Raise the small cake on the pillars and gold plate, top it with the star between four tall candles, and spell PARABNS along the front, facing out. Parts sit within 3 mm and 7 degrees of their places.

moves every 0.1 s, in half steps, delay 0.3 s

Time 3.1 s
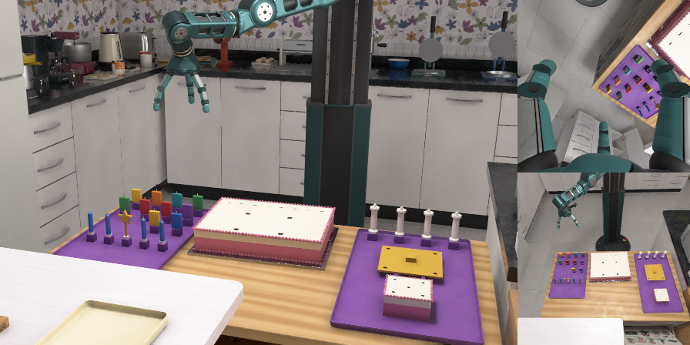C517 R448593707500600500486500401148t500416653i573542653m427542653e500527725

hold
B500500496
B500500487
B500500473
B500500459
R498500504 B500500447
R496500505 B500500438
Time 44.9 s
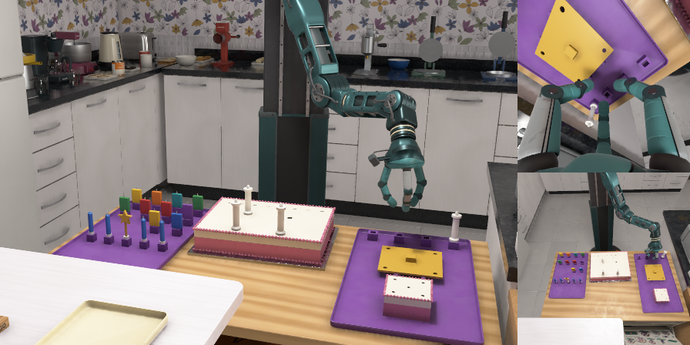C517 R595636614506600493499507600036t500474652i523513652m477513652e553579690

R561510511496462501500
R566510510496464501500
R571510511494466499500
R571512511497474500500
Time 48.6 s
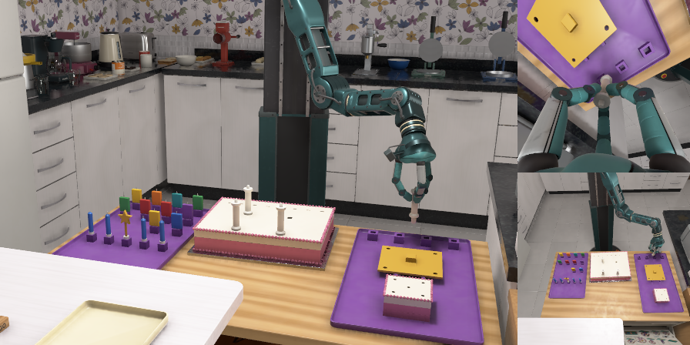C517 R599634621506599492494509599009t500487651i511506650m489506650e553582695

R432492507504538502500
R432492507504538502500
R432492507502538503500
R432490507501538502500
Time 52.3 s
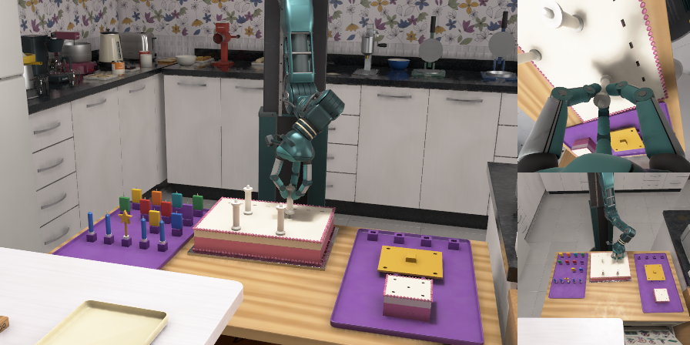C517 R523635629489599494595512529009t500487650i511506650m489506650e533587702

R500514500
R500508500
Rt500523485i472484477m528484478
hold
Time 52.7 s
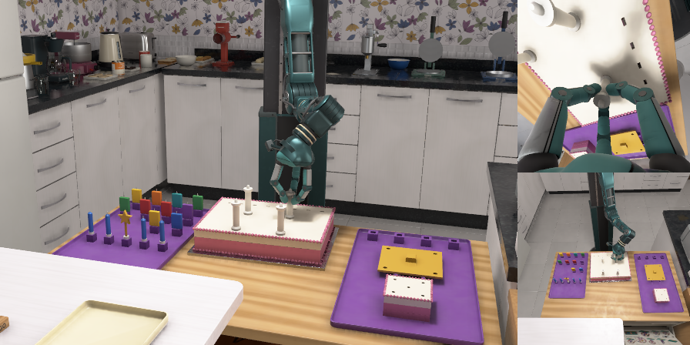C517 R523638629489599494595512529009t500487650i511506650m489506650e533587702

Rt500524485m528484477
Rt500518489i478487484m522487484
Rt500506497i492495496m508495496
Rt500499500i500500501m500500501
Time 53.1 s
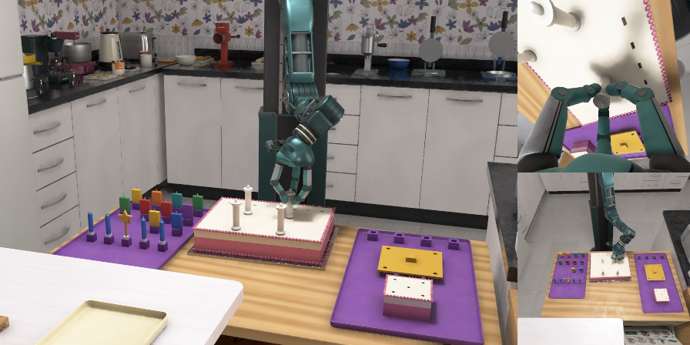C517 R523638629489599493595512529010t500486651i511506650m489507650e533587702

Rt500499500i501500500m499500500
Rt500499500i501501500m499501500
Rt500498499i502501499m498501499
Rt500494500i506503500m495503500
Rt500487501i513507501m488507501
Ri511506502m489506502
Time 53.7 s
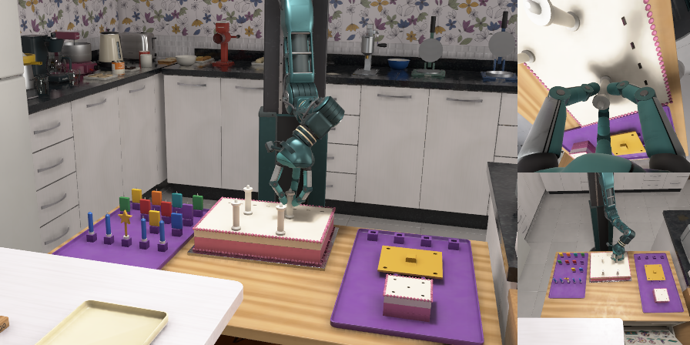C517 R523639629489599494595512529015t500484651i513508650m487508650e533587702

Rt500493501
R500496500
R500482500
R500466500
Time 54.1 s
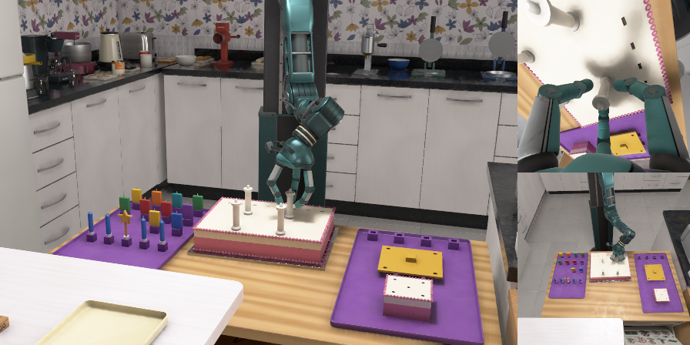C517 R523639629489599494595512529040t500471652i524514652m476514652e533587702

R500458500
R503454498
R519446488
R540438477502496499500
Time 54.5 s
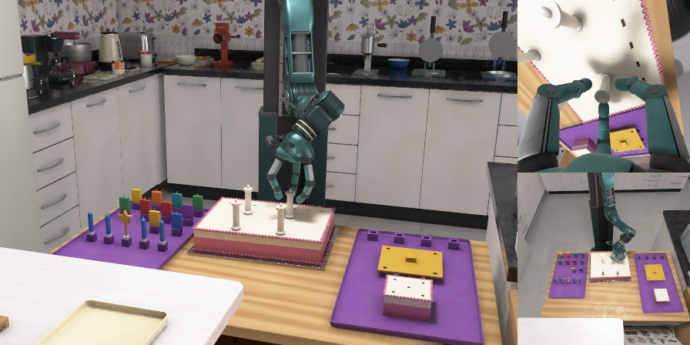C517 R523633629490599494595512529042t500471652i525514652m475515652e533587702

R563440464503488498500
R579448455505482496500
R585454450505482496500
R587458448505480496500
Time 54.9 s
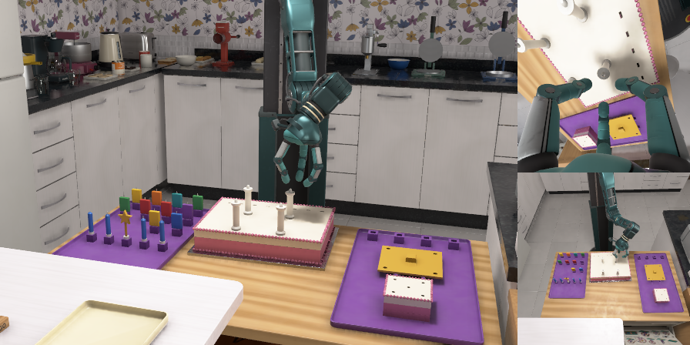C517 R529622626490599494594511531042t500471652i525514652m475515652e535586698

R588460447505480496500
R589460449502480496500
R589458449502480496500
R588458447504480495500
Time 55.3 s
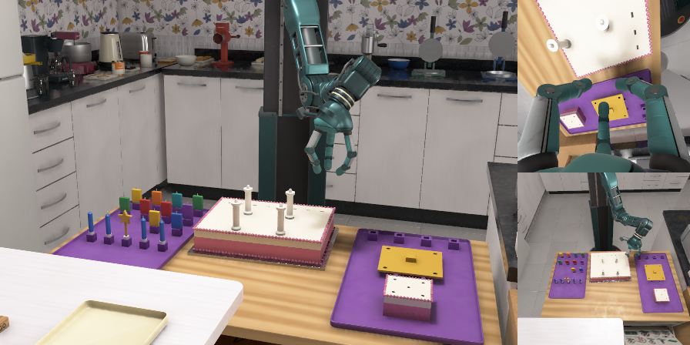C517 R550611613493600497588507547042t500471652i525514652m475515652e546577682

R588458447504480495500
R587460448502480496500
R586460451501480494500
R585460452501482494500
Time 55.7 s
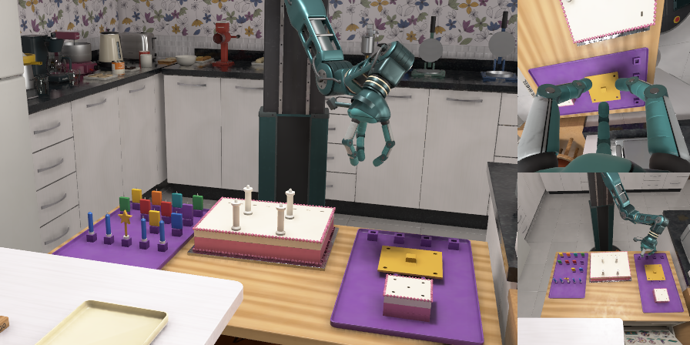C517 R567604604496600498581504558042t500471652i525514652m475515652e554568673

R571466458500488497500
R557474466500494497500
R539482478
R523488487499498498500
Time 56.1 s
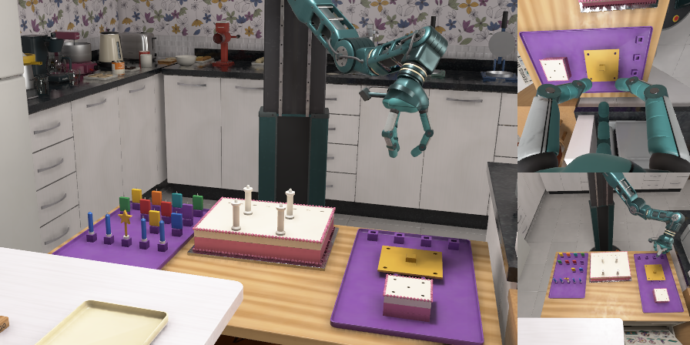C517 R587594592499600500572501569042t500471652i525514652m475515652e567546661

hold
R502500499
hold
hold
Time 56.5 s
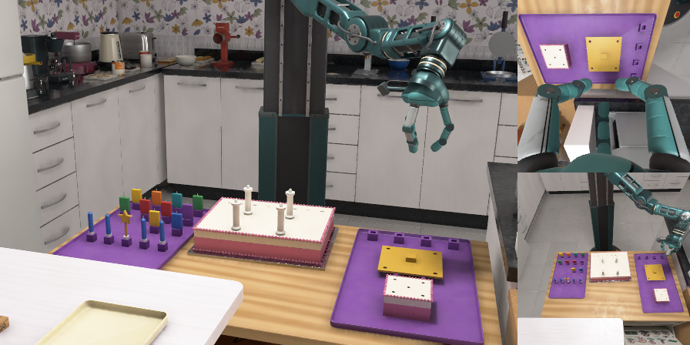C517 R593592589500600500571500571042t500471652i525514652m475515652e571537658

hold
R499504498
R499512498e502510499
R500522500e502524499
R498532501e500534500
